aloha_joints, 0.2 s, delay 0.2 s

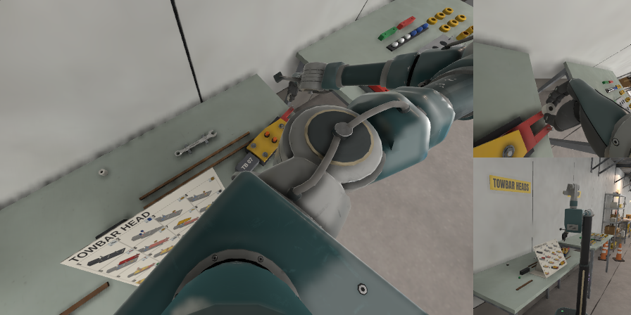R joints 85 117 -124 112 -152 43 -92, 241 -583 145, -2 -1 -100, 55 -84 0, 17, tips 15 30 124, 23 62 125, 7 61 125, -11 43 56, -22 42 51. Torso joints 881. Base. Head -49 69. Camera 85 -49 727, 24 -27 -93, -76 -65 0
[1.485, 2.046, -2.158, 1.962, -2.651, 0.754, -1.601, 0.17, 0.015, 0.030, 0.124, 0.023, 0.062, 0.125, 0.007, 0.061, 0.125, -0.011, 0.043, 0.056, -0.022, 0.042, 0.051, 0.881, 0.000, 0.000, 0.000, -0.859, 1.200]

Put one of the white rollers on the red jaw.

[1.594, 2.034, -2.373, 1.758, -2.734, 0.461, -1.697, 0.01, 0.017, 0.052, 0.117, 0.021, 0.049, 0.120, 0.006, 0.051, 0.120, -0.010, 0.043, 0.056, -0.021, 0.041, 0.051, 0.883, 0.000, 0.000, 0.000, -0.858, 1.200]
